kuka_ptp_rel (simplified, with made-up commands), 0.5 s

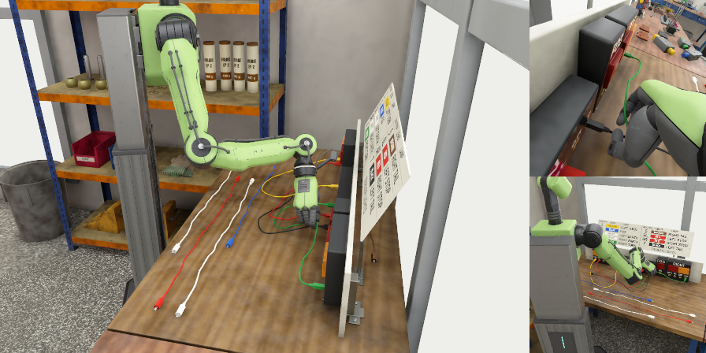R joints 4 36 90 -97 116, 423 -493 50, 24 -4 -97, -41 -91 -7, 1, tips 18 36 107, 18 59 109, 6 44 74, -10 40 66. Torso joints 773. Base. Camera 119 -1478 697, 14 89 -44, 99 -16 0

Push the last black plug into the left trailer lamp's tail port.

PTP_REL {A1 -11.12, A2 4.30, A3 8.24, A4 -1.93, A5 6.12}
GRIP(0.0)
SET_thumb({thumb_x 0.1, thumb_y -1.4, thumb_z -0.1})
SET_index({index_x 0.4, index_y -1.4, index_z -0.3})
